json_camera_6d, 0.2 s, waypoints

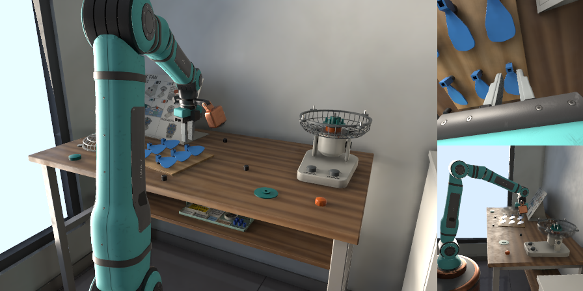R -119 -31 1265, -5 94 35, 60 -25 76, 25. Base. Camera 441, 0 -95 -32
{"arm": {"position": [-0.119, -0.031, 1.265], "rotation": [-0.799, -0.245, 0.550, 0.600, -0.249, 0.761], "gripper": 0.025}, "base": [0.000, 0.000, 0.000]}

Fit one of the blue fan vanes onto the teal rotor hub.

{"arm": {"position": [-0.119, -0.012, 1.272], "rotation": [-0.794, -0.250, 0.554, 0.606, -0.251, 0.755], "gripper": 0.024}, "base": [0.000, 0.000, 0.001]}
